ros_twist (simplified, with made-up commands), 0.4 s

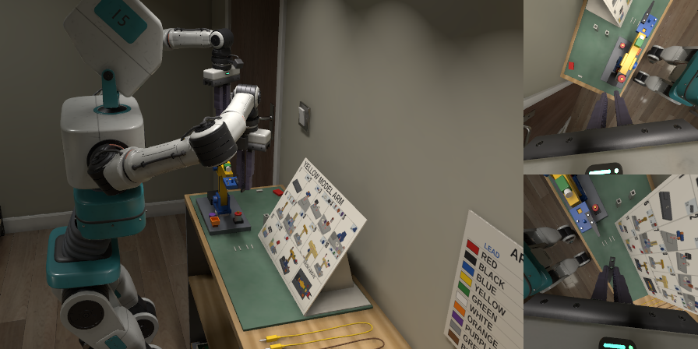R 411 -164 1059, 0 2 -100, 81 -59 -1, 12. L 430 199 1144, 0 0 -100, -83 -55 0, 17. Base. Camera 29 -1506 1706, 28 87 -40, 96 -29 3

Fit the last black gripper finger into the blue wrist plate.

right_twist: {linear: {x: -0.028, y: 0.206, z: 0.007}, angular: {x: 0.02, y: -0.04, z: 1.07}}
right_gripper: {position: 0.000}
left_twist: {linear: {x: 0.000, y: 0.000, z: 0.000}, angular: {x: 0.00, y: 0.00, z: 0.00}}
left_gripper: {position: 0.017}
cmd_vel: {linear: {x: 0.000, y: 0.000}, angular: {z: 0.000}}
